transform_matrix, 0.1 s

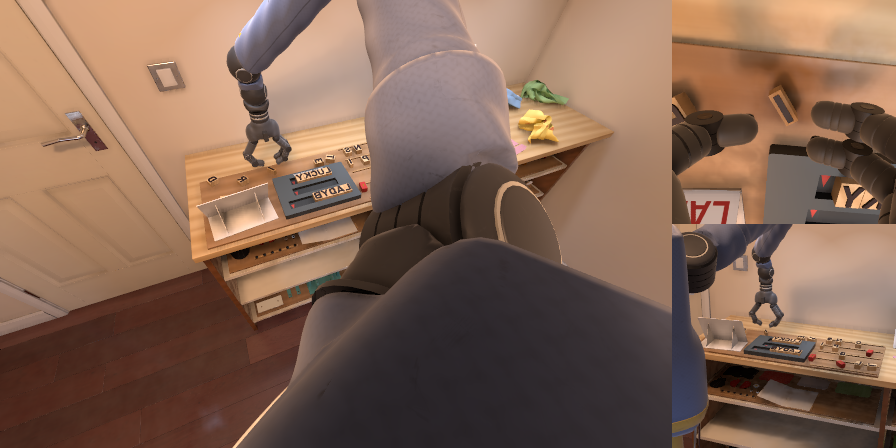R 726 -641 61, 1 0 -100, -57 -82 0, 38, tips 0 -31 160, 15 29 160, -15 29 160. Base. Head -59 51. Camera 95 -74 709, 32 -53 -78, -86 -52 0
matrix: 0.818 -0.575 0.006 0.726 -0.575 -0.818 0.000 -0.641 0.005 -0.004 -1.000 0.061; gripper: 0.038; thumb: 0.000 -0.031 0.160; index: 0.015 0.029 0.160; middle: -0.015 0.029 0.160
base: 0.000 0.000 0.000
head: -1.026 0.889

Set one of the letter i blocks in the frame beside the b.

matrix: 0.521 -0.853 0.005 0.727 -0.853 -0.521 -0.001 -0.640 0.003 -0.004 -1.000 0.061; thumb: 0.000 -0.032 0.159; middle: -0.015 0.030 0.160
head: -1.024 0.889
